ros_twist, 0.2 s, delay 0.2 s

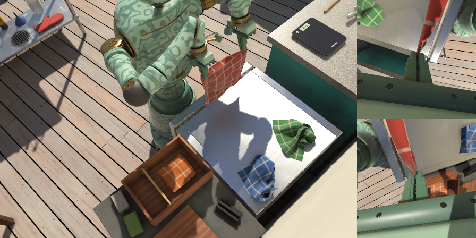R 381 -30 294, 24 0 -97, 97 0 24, 2. L 381 180 294, 24 0 -97, -97 -1 -24, 2. Base. Camera 901 -466 1177, -43 23 -87, 62 77 -10

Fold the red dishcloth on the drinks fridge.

right_twist: {linear: {x: 0.000, y: 0.000, z: 0.000}, angular: {x: 0.00, y: 0.00, z: 0.00}}
right_gripper: {position: 0.000}
left_twist: {linear: {x: 0.000, y: 0.000, z: 0.000}, angular: {x: 0.00, y: 0.00, z: 0.00}}
left_gripper: {position: 0.004}
cmd_vel: {linear: {x: 0.000, y: 0.000}, angular: {z: 0.00}}
